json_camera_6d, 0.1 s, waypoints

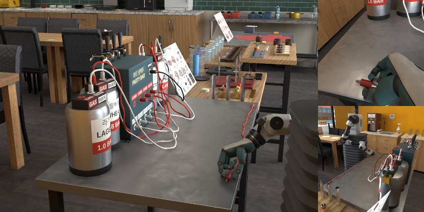R 230 228 1336, -24 90 -36, -93 -11 35, 11, tips 15 28 124, 15 66 125, 7 43 75, -10 40 66, -22 39 59. Base. Camera 630, 0 -95 -30
{"arm": {"position": [0.230, 0.228, 1.336], "rotation": [-0.280, -0.417, -0.865, -0.930, -0.105, 0.352], "gripper": 0.011, "thumb": [0.015, 0.028, 0.124], "index": [0.015, 0.066, 0.125], "middle": [0.007, 0.043, 0.075], "ring": [-0.010, 0.040, 0.066], "little": [-0.022, 0.039, 0.059]}, "base": [0.000, 0.000, 0.000]}

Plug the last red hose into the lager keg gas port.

{"arm": {"position": [0.230, 0.228, 1.337], "rotation": [-0.282, -0.416, -0.865, -0.930, -0.105, 0.353], "gripper": 0.011, "thumb": [0.015, 0.027, 0.124], "index": [0.015, 0.066, 0.125], "middle": [0.006, 0.044, 0.075], "ring": [-0.010, 0.040, 0.066], "little": [-0.021, 0.039, 0.058]}, "base": [0.000, 0.000, 0.000]}
